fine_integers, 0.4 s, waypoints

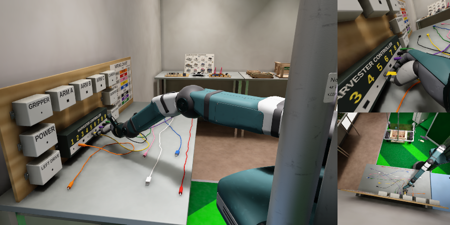R 758 529 67, 24 87 -42, 96 -27 0, 3, tips 17 34 124, 16 59 125, 6 45 63. Base. Camera -289 388 491, 93 -18 -31, -19 -98 -1
75770,52925,6738,-17570,-13385,-11242,294,1709,3400,12421,1632,5928,12540,618,4461,6276,0,0,0

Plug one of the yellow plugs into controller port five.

75652,53200,6860,-18036,-14113,-10463,0,2009,4900,11921,1818,4432,12033,614,4464,6268,-1,0,6
